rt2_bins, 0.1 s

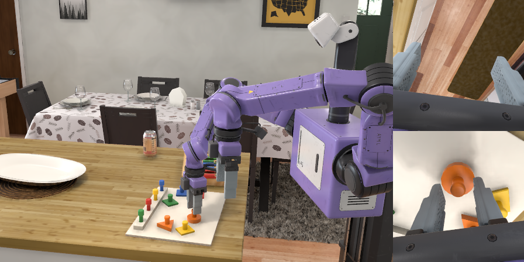R 470 -139 59, 0 0 -100, -28 96 0, 39. L 441 225 304, 0 0 -100, 0 100 0, 94. Base. Camera 659 1235 757, -13 -95 -29, -99 13 2

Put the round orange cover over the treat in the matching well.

0 128 128 128 128 128 128 148 128 128 128 128 128 128 0 128 128 128
